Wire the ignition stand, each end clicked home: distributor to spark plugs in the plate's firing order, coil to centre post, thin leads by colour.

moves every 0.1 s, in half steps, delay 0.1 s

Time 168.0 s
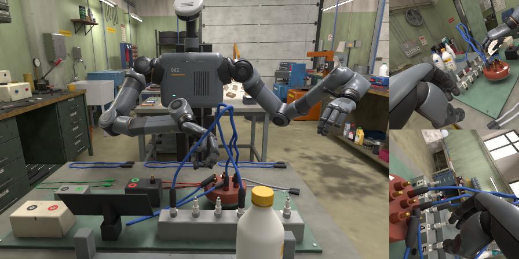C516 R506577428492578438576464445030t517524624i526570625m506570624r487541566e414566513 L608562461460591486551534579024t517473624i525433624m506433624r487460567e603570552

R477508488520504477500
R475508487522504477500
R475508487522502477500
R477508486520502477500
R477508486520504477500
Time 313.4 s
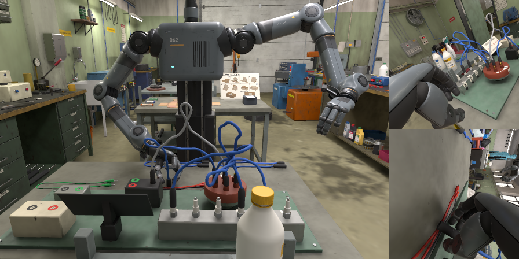C516 R477609469512561421599497513026t517525623i525568625m506568625r487540567e394542561 L608562462461591486551534579024t517474623i525433625m506433625r487460567e621465544

Rt500503500i500497500m500497500
R498500500t500505500i500495500m500495500
Rm500495500
Rt500504500i500495500m500495500
Rt500503500i500495500m500495500
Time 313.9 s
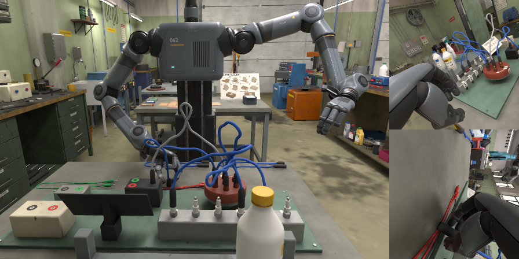C516 R477609469512561421599497513019t517529623i525564625m506564625r487540567e394542561 L608562462461591486551534579024t517474623i525433625m506433625r487460567e621465544

Rt500503500i500495500m500495500
Rt500499500i499495500m500500499
Rt501506498i500497499m500497498
Rt502520493i499491496m500491495r500500497
Rt504533486i499486494m500485493
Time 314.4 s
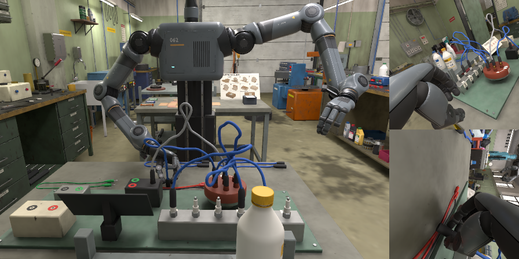C516 R477609469512561421599497513014t517529624i525559625m506561624r487540567e394542561 L608562462461591486551534579024t517474623i525433625m506433625r487460567e621465544

Rt504534485i499483493m500484492r500500497
Rr500500497
Rr500500497
Ri499482492m500484492
Rr500500497
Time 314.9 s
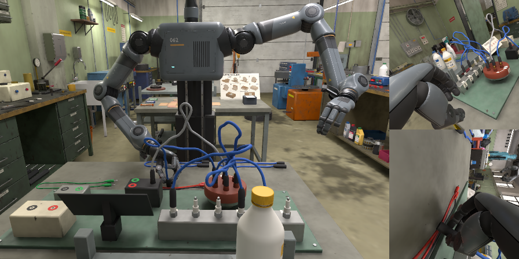C516 R477609469512561421599497513009t516534623i525560625m506559624r487540562e394542561 L608562462461591486551534579024t517474623i525433625m506433625r487460567e621465544

hold
hold
Rr500501498
R500498500
R500488500
R500476500t506532486r500501499
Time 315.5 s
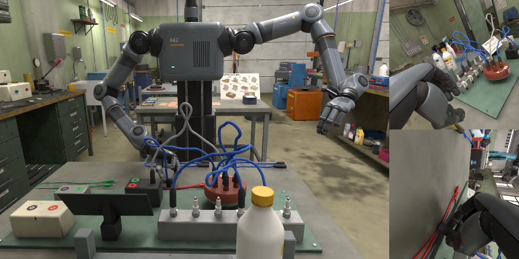C516 R477609469512561421599497513009t516533623i525559624m506559624r487541558e394542561 L608562462461591486551534579024t517474623i525433625m506433625r487460567e621465544

R500458500
R502446500
R500462500
hold
hold
